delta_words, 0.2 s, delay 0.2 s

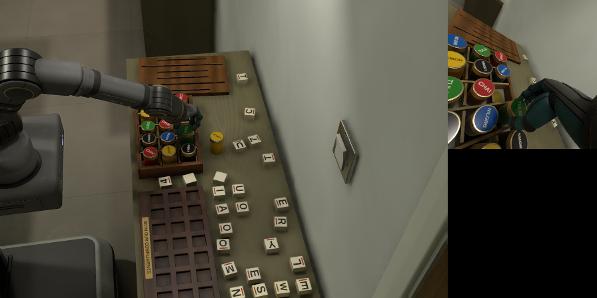R -71 1054 1020, -1 100 1, 65 0 76, 32, tips 12 16 104, 18 61 105, 3 60 105. Base. Camera 1139, 2 74 67, 100 -3 0

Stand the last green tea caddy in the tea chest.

R down 22 tipaway 0 close 4t500501500i500499500m500500500 B500500500
